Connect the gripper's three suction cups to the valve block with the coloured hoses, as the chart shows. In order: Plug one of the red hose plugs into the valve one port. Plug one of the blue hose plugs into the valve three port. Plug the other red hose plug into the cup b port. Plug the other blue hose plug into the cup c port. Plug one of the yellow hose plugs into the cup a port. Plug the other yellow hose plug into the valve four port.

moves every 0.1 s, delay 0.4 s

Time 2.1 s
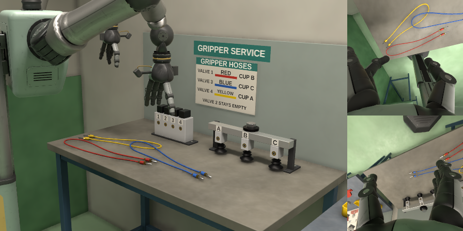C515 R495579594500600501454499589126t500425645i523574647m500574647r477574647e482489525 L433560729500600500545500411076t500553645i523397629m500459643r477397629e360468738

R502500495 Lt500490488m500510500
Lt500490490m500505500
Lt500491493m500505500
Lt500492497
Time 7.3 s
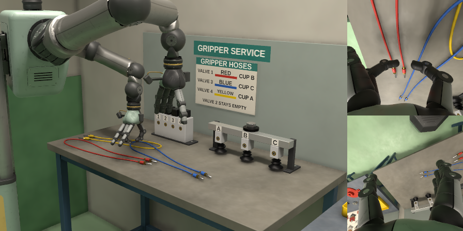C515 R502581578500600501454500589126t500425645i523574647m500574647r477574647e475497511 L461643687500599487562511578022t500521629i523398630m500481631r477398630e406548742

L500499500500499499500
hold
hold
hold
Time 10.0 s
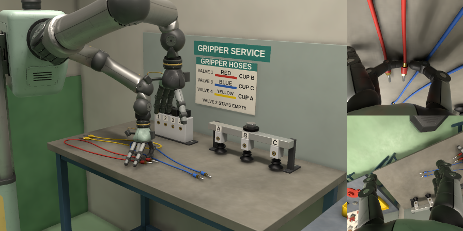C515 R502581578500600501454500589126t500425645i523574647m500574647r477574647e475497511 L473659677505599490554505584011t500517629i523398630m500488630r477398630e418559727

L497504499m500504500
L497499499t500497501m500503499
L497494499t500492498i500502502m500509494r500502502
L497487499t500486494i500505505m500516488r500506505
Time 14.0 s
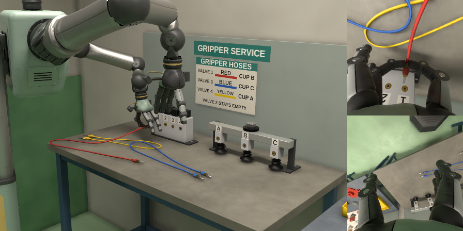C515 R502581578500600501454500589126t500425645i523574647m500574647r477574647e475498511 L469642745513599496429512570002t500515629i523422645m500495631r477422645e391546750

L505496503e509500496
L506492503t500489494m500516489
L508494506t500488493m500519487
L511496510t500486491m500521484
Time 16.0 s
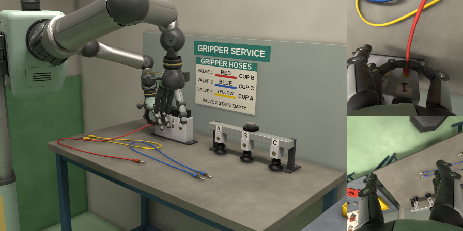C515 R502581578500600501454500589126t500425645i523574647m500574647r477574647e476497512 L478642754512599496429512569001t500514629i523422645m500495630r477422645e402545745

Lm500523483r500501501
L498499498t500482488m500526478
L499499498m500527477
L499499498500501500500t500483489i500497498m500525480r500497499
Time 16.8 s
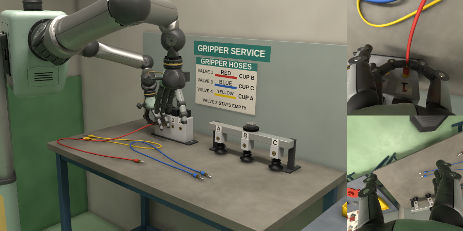C515 R502581578500600501454500589126t500425645i523574647m500574647r477574647e475498511 L478641754512599495429512570001t500514629i523423646m500495630r477423646e401545746

L499499498t500505500r500488491
Li500494495m500497501
Lt500501499
L497493498m500500501
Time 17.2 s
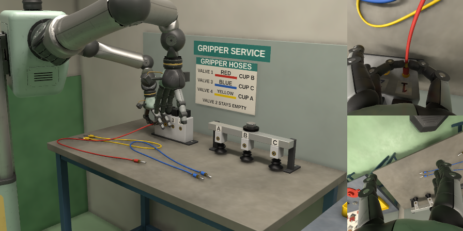C515 R502581578500600501454500589126t500425645i523574647m500574647r477574647e475498511 L478641754512599495430512570007t500515629i523408637m500491629r477409638e401545746

L494482495m500499500
L487473488t500501501
L475470476
L467469467e470487515
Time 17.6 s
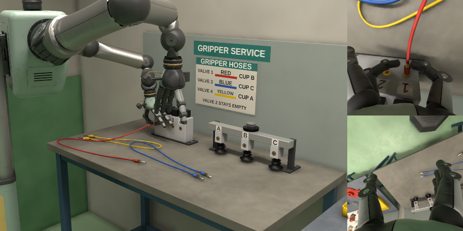C515 R502581578500600501454500589126t500425645i523574647m500574647r477574647e475498511 L478641754512599495430512570019t500519629i523398629m500482631r477398630e401545746

L464468464e472478514
L465469465e478472511
L466470466e482473508
L472474472499499501500e487476505
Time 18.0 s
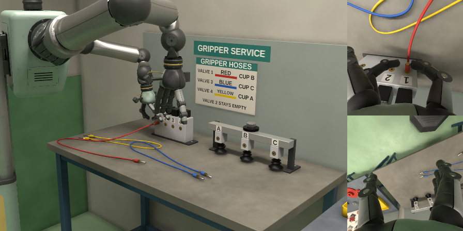C515 R502581578500600501454500589126t500425645i523574647m500574647r477574647e475498511 L473631748513599496430512570020t500520629i523397629m500482631r477399630e393541750

Re502503501 L479482480e492479503
L487489488e497486502
L494495495e500495500
hold
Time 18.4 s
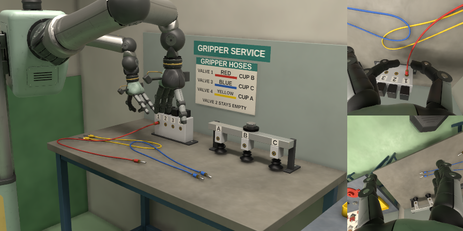C515 R502581578500600501454500589126t500425645i523574647m500574647r477574647e475497511 L458618732513599496430512570020t500520629i523397629m500482631r477399630e381530756

hold
hold
B501498500
B505492499
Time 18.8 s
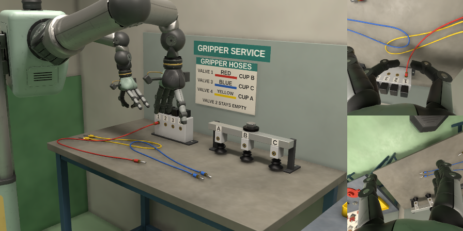C515 R502581578500600501454500589126t500425645i523574647m500574647r477574647e475498511 L452613727512599496429512570020t500520629i523397629m500482631r477399630e378524757

B511484497
B517476496
B523468495
B528460493
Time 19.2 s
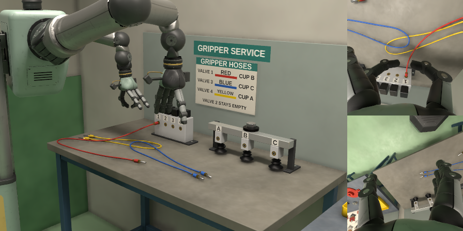C515 R502581578500600501454500589126t500425645i523574647m500574647r477574647e476498511 L452613727512599495429512570020t500520629i523397629m500482631r477399630e378524757

B531455492
B534450492
B536447492
B537446491
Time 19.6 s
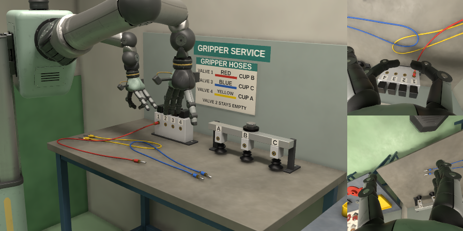C515 R512580571501600500455500589126t500425645i523574647m500574647r477574647e486498504 L464613720512599495430512570020t500520629i523397629m500482631r477399630e391524751

B538445490
B537446491
B535448491
B533451492
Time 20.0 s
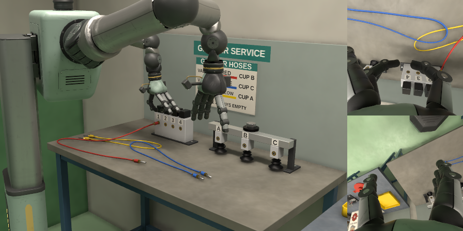C515 R535581555500600501457500590126t500425645i523574647m500574647r477574647e506498489 L490613705512599495432512572020t500520629i523397629m500482631r477399630e417524738

B530456493
B526462494
B522469494
B516477496
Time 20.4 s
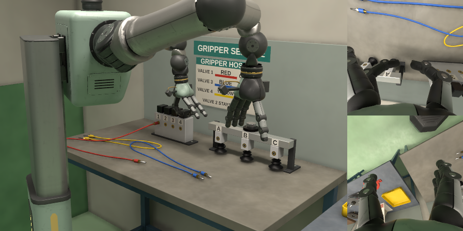C515 R559581536500600501460500592126t500425645i523574647m500574647r477574647e527498471 L518613688511599494434512574020t500520629i523397629m500482631r477399630e446524722

B511484497
B505493499
hold
hold
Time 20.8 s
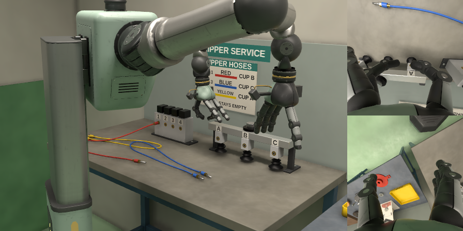C515 R576581522500600501462499592126t500425645i523574647m500574647r477574647e543498458 L538613674511599494435512575020t500520629i523397629m500482631r477399630e466524711

L496505495500508500500 B500500500
L497512488500517500500
L497517483501524500500
L495518481501528499500
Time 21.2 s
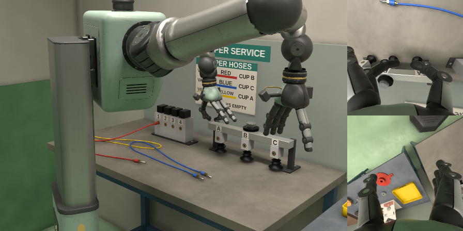C515 R579581519500600501462499593126t500425645i523574647m500574647r477574647e546498454 L542613671511599494436512576020t500520629i523397629m500482631r477399630e471524708

L493519480500529499500
L491520480500529499500
L491520481500530499500e512507495
L492520481500530499500e514506494
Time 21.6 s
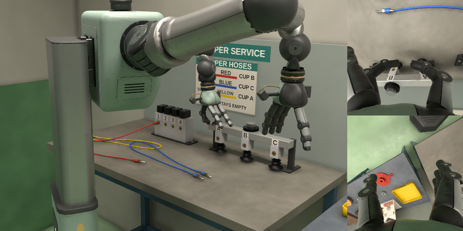C515 R579581519500600501462500593126t500425645i523574647m500574647r477574647e547498455 L541617667510599492454511588020t500520629i523397629m500482631r477399630e473526708

L494520480500529499500e516506493
L494520480500529499500
L493519481500530499500
L492519480499530499500
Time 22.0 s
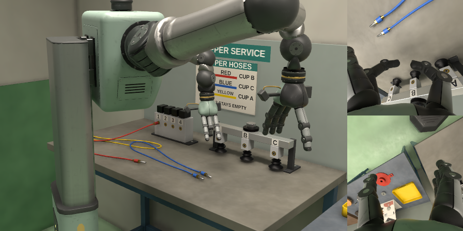C515 R579581519501600501462500593126t500425645i523574647m500574647r477574647e546498454 L538626658507599489498511599020t500520629i523397629m500482631r477399630e477530706

L492519480499529500500
L493519481500528499500
L495516485500522499500
L496511490500516500500
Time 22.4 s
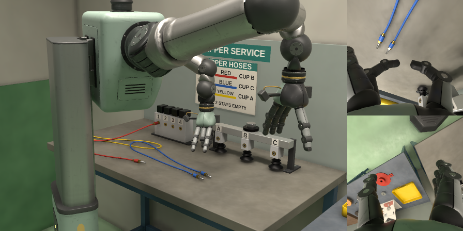C515 R579581519500600501462500593126t500425645i523574647m500574647r477574647e546498455 L536636650502599487542511590020t500520629i523397629m500482631r477399630e484533703

L497505494500509500500
hold
hold
hold
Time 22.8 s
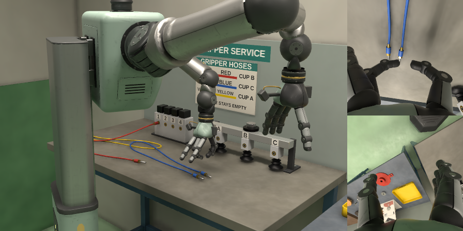C515 R579581519500600501462500593126t500425645i523574647m500574647r477574647e546498455 L533644642498599487574511566020t500520629i523397629m500482631r477399630e491537698

L495507500499501499500
L492516499499502499500e500507498
L490523499500502500500
L492524499500503499500
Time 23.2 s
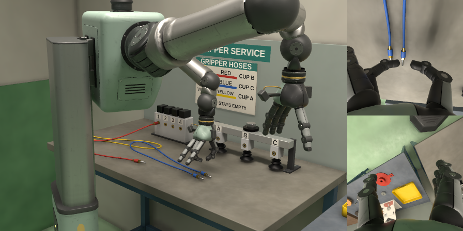C515 R579581519500600501462500593126t500425645i523574647m500574647r477574647e546498454 L532645640496599487579511560020t500520629i523397629m500482631r477399630e492538697

L494522499
L497516500t500498500m500502500
L499510500t500495500m500505500
L498507500t500495500m500505500
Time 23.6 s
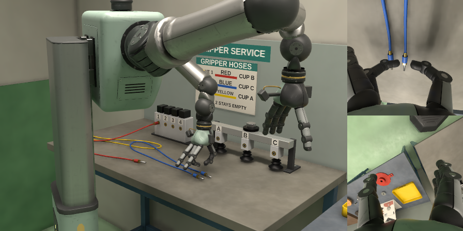C515 R579581519500600501462500593126t500425645i523574647m500574647r477574647e546498454 L530652640496599486581511558020t500520629i523397629m500482631r477399630e492541697

Lm500505500
Lt500498501m500505500
Lt500498501
Lm500504500
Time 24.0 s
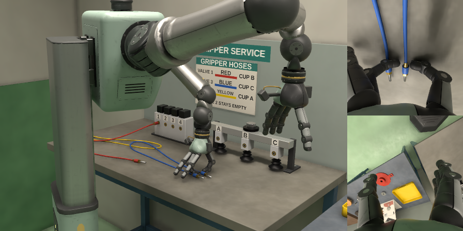C515 R579581519500600501462500593126t500425645i523574647m500574647r477574647e547498454 L529659640497599487582510556017t500518628i523397629m500483631r477399630e492545696

Lt500498501m500504500
Lt500498501
Lt500497502m500504501
Lt500501500m500502499r500499499
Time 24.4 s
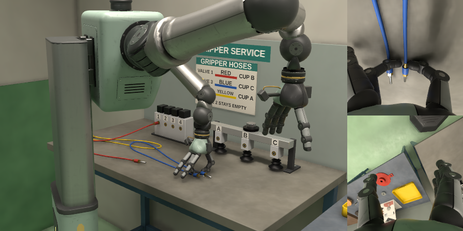C515 R579581519500600501462500593126t500425645i523574647m500574647r477574647e547498455 L529659640497599486582511556009t500514628i523397629m500487630r477399630e492545696

L498505499t500496498i500504504m500509495r500501501
L498500499t500491495i500506505m500517490r500504504
L498494499t500490494i500506505m500518489r500507506
L499487500i500506505m500517490r500508506
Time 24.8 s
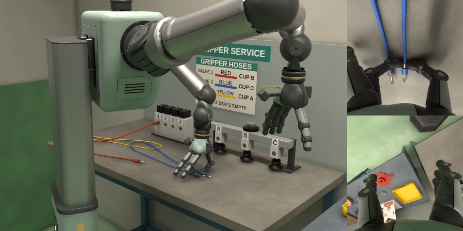C515 R579581519500600501462500593126t500425645i523574647m500574647r477574647e547498455 L529659640497599486582511556005t500512628i523397629m500489630r477399630e492545696

L499480500t500490494i500506505
L499476500i500507505r500506504
L499477500i500506504m500517489r500506504
L499486500t500489494r500507504
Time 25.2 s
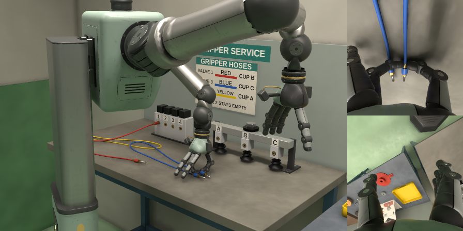C515 R579581519500600501462500593126t500425645i523574647m500574647r477574647e547498455 L529658639496599486582511556001t500511627i523402633m500491629r477402634e492545696

Li500505503
Li500505503r500504502
Li500505503m500518489r500505502
L498498501500499500500t500487492m500521486
